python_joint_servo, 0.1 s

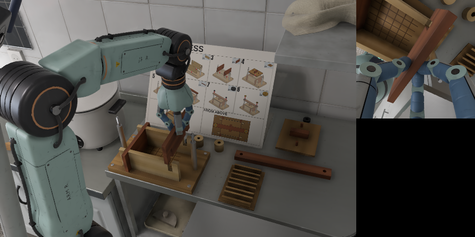R joints -3 -12 107 2 73 75, 343 25 166, -1 4 -100, 30 -95 -4, 6, tips 0 -15 146, 5 7 143, -6 7 143. Torso joints 123. Base. Camera -167 -479 774, 56 54 -63, 64 -76 -9
arm.servo_j([-0.051, -0.208, 1.868, 0.029, 1.277, 1.313])
arm.gripper.move(0.006)
arm.move_thumb(0.000, -0.015, 0.146)
arm.move_index(0.005, 0.007, 0.143)
arm.move_middle(-0.006, 0.007, 0.143)
torso.move(0.123)
base.move(0.000, 0.000, 0.000)

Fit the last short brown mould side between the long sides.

arm.servo_j([-0.059, -0.205, 1.871, 0.020, 1.276, 1.323])
arm.gripper.move(0.004)
arm.move_thumb(0.000, 0.005, 0.135)
arm.move_index(-0.011, -0.006, 0.130)
arm.move_middle(0.010, -0.006, 0.130)
